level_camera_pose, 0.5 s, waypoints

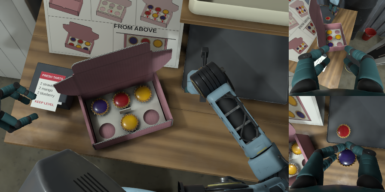R 139 1148 436, 2 95 31, 100 0 -4, 0, tips 19 12 119, 19 27 131, -19 61 130, -19 -7 131. L -306 1001 317, 76 64 12, 16 0 -99, 36, tips 19 26 131, 19 -26 131, -19 -26 131, -19 26 131. Base. Camera 1255, -2 94 33, 100 2 0
R535787359502595531600500496000t500500500i500500500m500500500r500500500 L423750329576564512516500401036t500500500i500500500m500500500r500500500 B500500500

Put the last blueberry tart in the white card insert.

R505783351504595531599500486000m500495501r500506498 L423750329576564513516500401036
